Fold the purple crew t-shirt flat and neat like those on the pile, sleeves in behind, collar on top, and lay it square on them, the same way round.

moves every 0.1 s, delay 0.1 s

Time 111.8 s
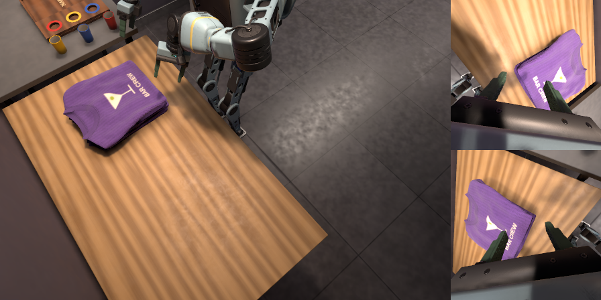C564 R399722495469592475518532593076e377674576 L445722436467591476406467504075e515646399

R494481502505487503500e499482504 L501481492495514495500
R494480501505487503509 L500480492495514496508
R494481501505487503500 L500481492496514496500
R494482502505487503509 L501482492496514495509
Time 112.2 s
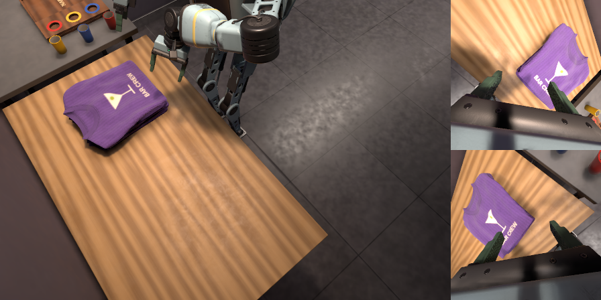C564 R396712496470592476495524597093e376665578 L445712432469592477407475528092e521638400

R493481502504487503500 L500481492495514496500
R493481502505487503508 L500481493495514496509
R494481502505487503500 L501481493495514495500
R495482502504488503500 L501482492496513496500
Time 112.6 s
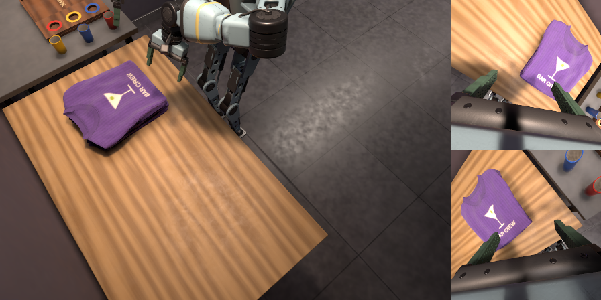C564 R394704497470593477475516595110e376660580 L446704429470592477414484549110e525634400

R496489501503493502500 L500489495498508497500
R498496500 L500496498499503499500
hold
hold
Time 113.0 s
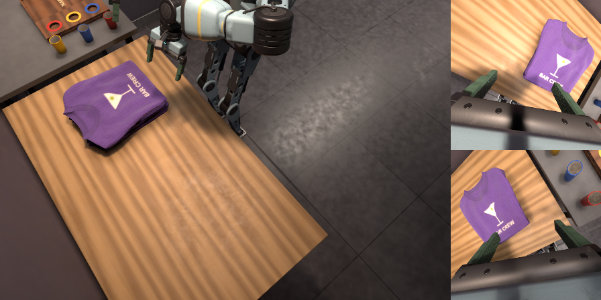C564 R392701497470593477468513594110e376658580 L446701427470593477418487556110e526633400

R491497496499506498495 L493497493502493501492
R482495491498512496489 L485495486504487501484
R477494488497515495500 L482494482506485501500e490497503
R477495488497516495494 L482494482506485501493
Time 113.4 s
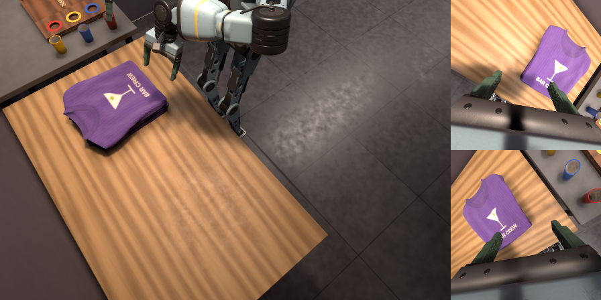C564 R386699494472594479483516597099e376658578 L441699422473594478411484542094e524633401

R478494489498515495500 L483493483505485501500
R478493490498515495494 L483493483505485501492
R477493489497515495500 L483494482505484501500
R478494489497515495495 L483494483505485501492
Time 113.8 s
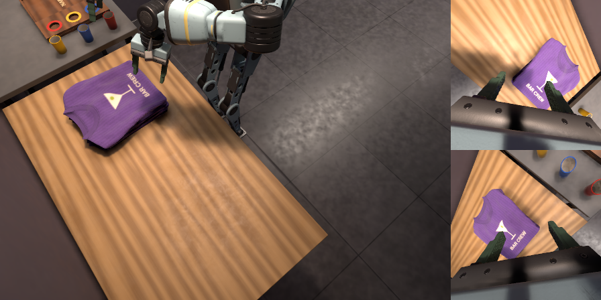C564 R378697490474595482504520598087e376658575 L434697416476595479405480522079e520633402

R478494489498515495500 L483494483505485501500
R478494489498515495494 L482493483505485501492
R478494489497515496500 L483494483506485501500
R478494489497516496494 L483494483506485501492
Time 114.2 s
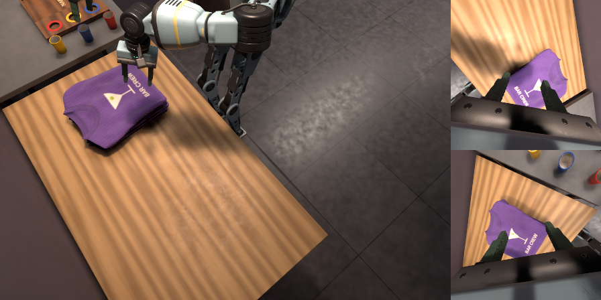C564 R369694485478596484527522594076e377657570 L427694408479596482402478498063e515633403

R478494489497516495500 L483494483505485502500
R480494489498514495500 L483494484504486502500e485500506
R487497494499508498500 L490497490503491501500e490498505
R495498498499503500500
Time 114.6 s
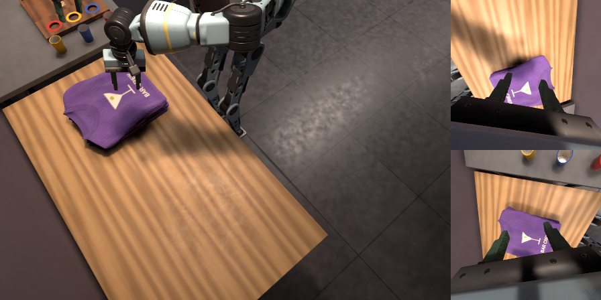C564 R360691480481597485548522585070e377656564 L420692401481597485406477476055e508634405

hold
hold
R500501500
R499507499501500499500e498503499 L499506499500500499500e498509496
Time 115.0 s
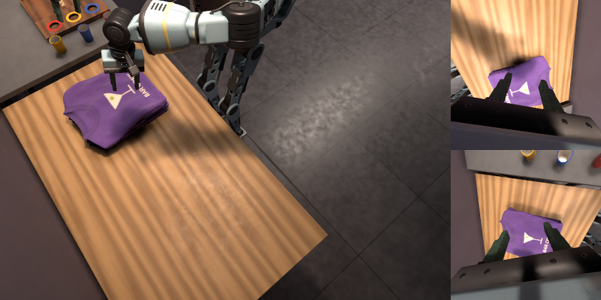C564 R360691480481597485549523584070e378656564 L420691401480597485406477475055e508634405

R499515499e493512498 L499515499e496521490
R499522499501500499500e488523498 L499523499501500498500e495530484
R500523499e486530498 L499524499501500499500e497535482
R500524500500500500500e487532499 L500524500e498537483
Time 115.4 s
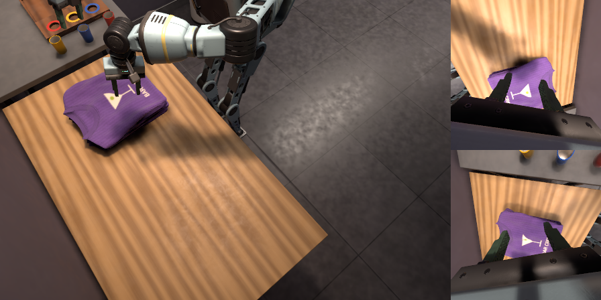C564 R359701480483598487550520584070e374665563 L419701401483598487405480475055e506646400

R501524500e489531499 L501524500e499537485
R500521501e490529499 L500522500e498534488
R500519500e491527498 L500519500e498531490
R500518500e492527498 L500518501e498531491
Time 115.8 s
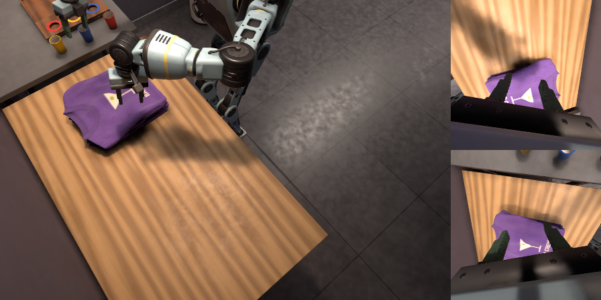C564 R359711480483598486549521584070e369678563 L419711401483598487405480475055e505661394

R501520500e493528498 L500519501e498532492
R501519500e494527498 L500519500e498531493
R500518500e495525498 L500518500e498529494
R500516500e496523498 L500517500e498527495
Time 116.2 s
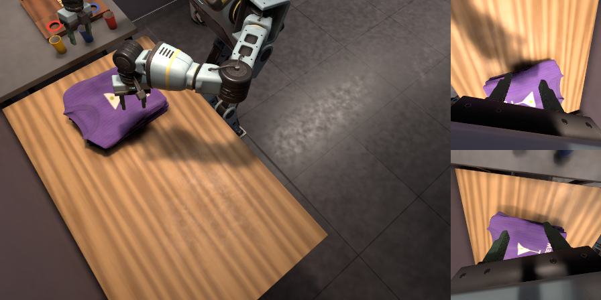C564 R360719480482597486549521584070e366690562 L419719401482597487405479475055e504674391

R500516500e496521499 L500517500e499526495
R500517500500500501500e496522499 L500517500499500501500e499527496
R500520500e496526499 L501520500e498530496
R500519500e497526499 L500520500e498530496
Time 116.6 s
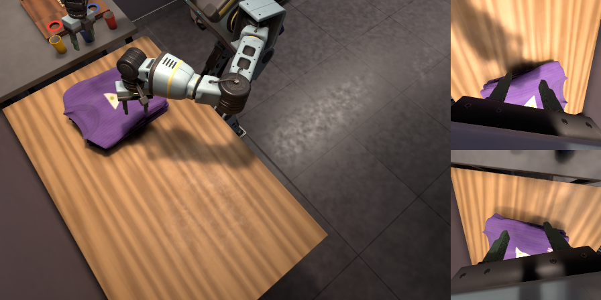C564 R360727480482597486549521584070e365700561 L420727401481597486406478475055e503686389

R500518500e497523499 L500518500e497527497
R500519500e497523499 L500519500e497527497
R500521500499500500500e497525499 L500520500e497531497
R500518500499500501500e497524499 L500518500e497531497
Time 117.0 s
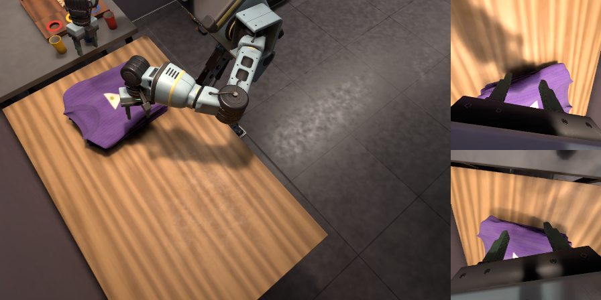C564 R360734480482597486549521584070e364707560 L420734401482597486406478475055e503695388

R500513500e498520498 L500513500e496527498
R501507500e499512497 L500507501499500501500e497519499
R501502500e499505500 Le499510500
L500501500
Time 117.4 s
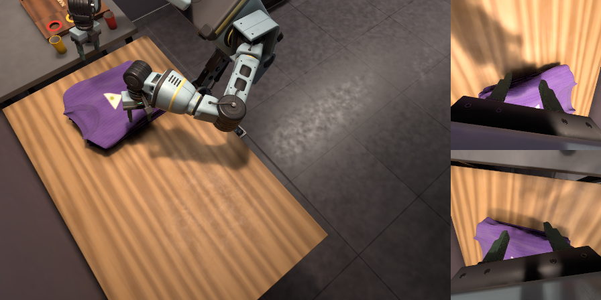C564 R360739480481597485549523584070e363716560 L420739401480597485406477475055e501707387

hold
hold
hold
R493505495501503498500e500496498 L493505495502496498500
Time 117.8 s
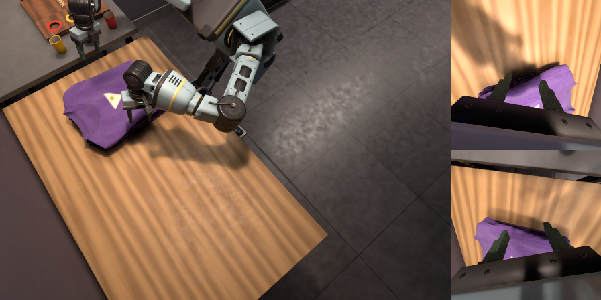C564 R360739480481597485549522584070e363716560 L420739401481597485406477475055e501707387

R487507491502506496500e501492492 L487507489504492497500
R483508489502507496500e501488490 L484509486504490497500
R484508489502508496500e501488489 L484508486504490498500
R485508490502508496500e502495487 L484509487504491497500
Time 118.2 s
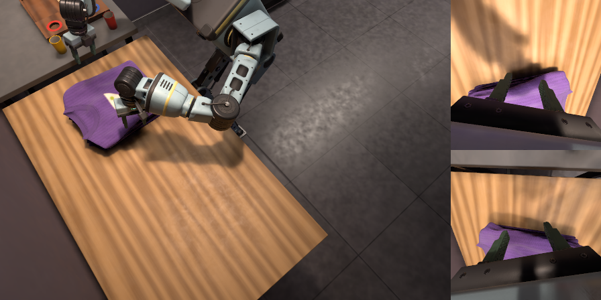C564 R354741476485598489557518580070e363712557 L414741396486598488408482464055e496707388

R484507490501508496500e502497485 L484507487503491497500
R484508489501507496500e503501485 L484508487503491497500
R484509490502507496500e503501481 L484509486504491497500
R485507489502508496500 L483506486504491498500
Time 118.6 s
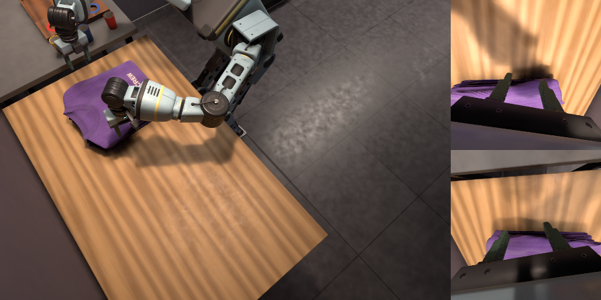C564 R347745471491599494568511573070e365711549 L407745390492599493414490449055e486708393

R485508490502508496500 L484508487503491498500
R484507490502507496500 L484507487503490498500
R485509490502507496500 L485509487503491497500
R491514493501505497500 L490514492502495498500
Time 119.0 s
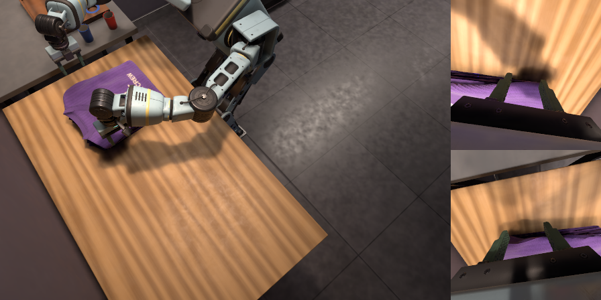C564 R341747467496600498575504566070e366711542 L401748385497600498421496438055e479708397

R497519497 L495518498501498499500
R500521499501500500500 L498521500501500499500
R500521499501500499500 L498521500
R500522498 L498522500500500499500
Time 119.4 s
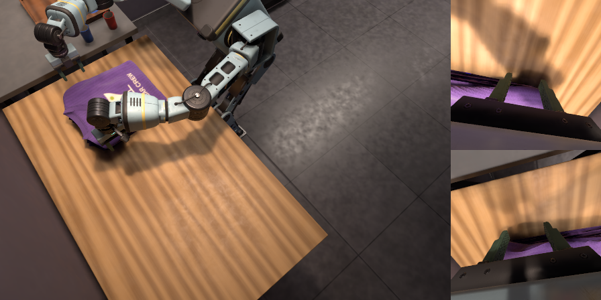C564 R340755465498600499577502563070e368713538 L398755384499600500423499436055e474711400

R500521499501500499500 L499521500501500499500
R501512499 L499512500501500499500
R501504500 L500504500
hold
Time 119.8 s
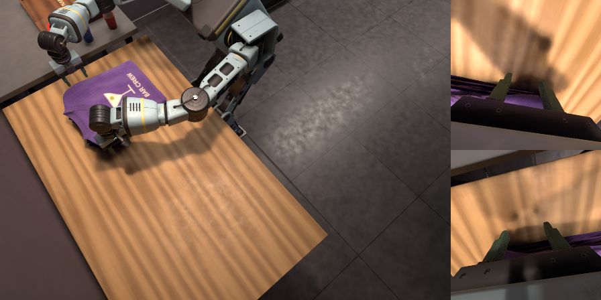C564 R340762465500600500577500563070e368717537 L398762384500600501423501436055e473715401

hold
R504500494 L497500504
R508500488 L494500507
R510500486 L493499509
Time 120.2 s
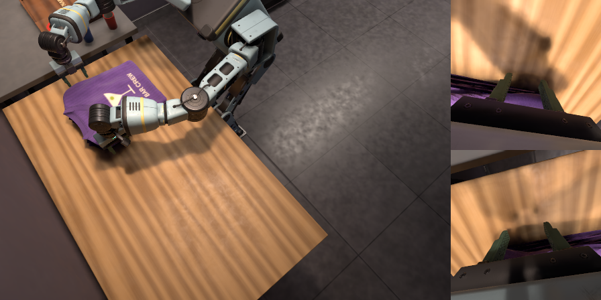C564 R342762463500600500577500563070e369717535 L397762385500600501423501436055e472714402

R509500487 L494499508
R507500490 L495500506
R505500494 L496500505
R503501496 L497500504
